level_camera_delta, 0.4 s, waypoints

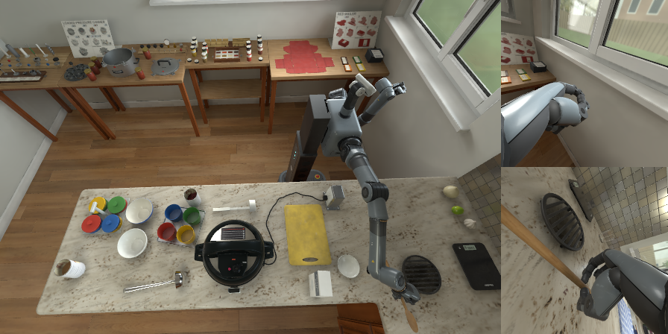R 682 1218 15, 4 91 -42, 100 -7 -5, 0, tips 17 33 108, 25 54 109, 6 44 66, -13 42 58. L 973 1045 1149, 69 65 -31, -41 0 -91, 0, tips 35 -77 94, 30 -110 120, 6 -40 64, -13 -37 59. Base. Camera 1272, -1 86 51, 100 1 0

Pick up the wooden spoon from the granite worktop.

R500484509500500500500t501502499i500498499m500500500r500499502 L500500500t500500500i500500500m500500500r500500500 B500500500
